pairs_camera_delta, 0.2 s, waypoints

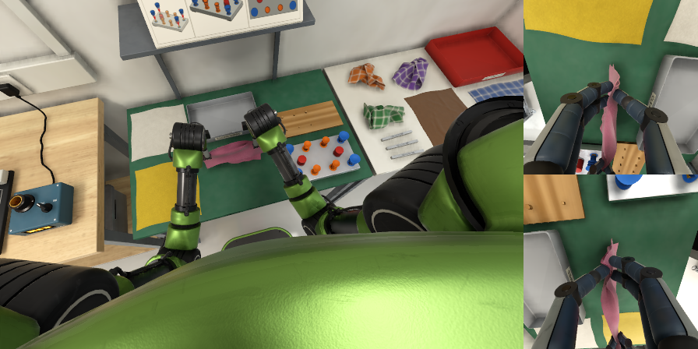R -19 -126 810, 0 37 93, 26 90 -36, 0, tips 0 -9 146, 12 6 148, -12 5 147. L -210 -77 791, 0 38 93, -26 -89 36, 0, tips 0 11 147, 12 -5 148, -12 -5 148. Base. Head -15 69. Camera 1630, 0 -36 -93

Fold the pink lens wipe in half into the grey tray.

R: position x=-6 y=-26 z=+11 rotation rx=+0.1 ry=+0.0 rz=+0.0 thumb thumb_x=+0 thumb_y=+18 thumb_z=-9 index index_x=+0 index_y=-14 index_z=-7 middle middle_x=+0 middle_y=-14 middle_z=-6 | L: position x=-7 y=-26 z=+11 rotation rx=+0.3 ry=+0.0 rz=+0.0 grip=+1 thumb thumb_x=+0 thumb_y=-19 thumb_z=-9 index index_x=+0 index_y=+15 index_z=-8 middle middle_x=+0 middle_y=+17 middle_z=-8
